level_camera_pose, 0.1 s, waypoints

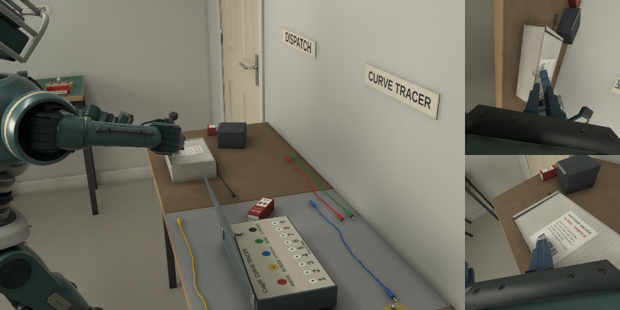R -234 702 1764, 12 63 77, 99 1 -16, 0. L -332 650 1745, 84 51 19, 50 -86 11, 13. Base. Camera 785, -1 38 92, 100 3 0
R441676691512563577599501484000 L417662686584551519550414511013 B500500500

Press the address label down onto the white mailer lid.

R442668688512563576599501484040 L411655685582554519555417501052
